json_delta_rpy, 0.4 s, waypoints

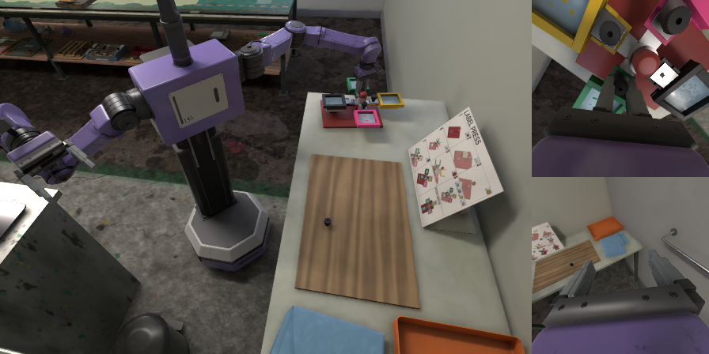R 400 -413 496, 87 34 -36, 37 -93 3, 94. L 177 781 109, 0 0 -100, -18 -98 0, 24. Base. Camera 993 -256 986, -55 31 -77, 55 83 -5

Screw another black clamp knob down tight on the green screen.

{"right": {"position": {"x": 0.0, "y": -0.6, "z": -0.2}}, "left": {"position": {"x": 0.1, "y": -0.7, "z": 0.8}, "rotation": {"roll": 0.0, "pitch": 0.0, "yaw": -57.9}, "grip": 0.19}}
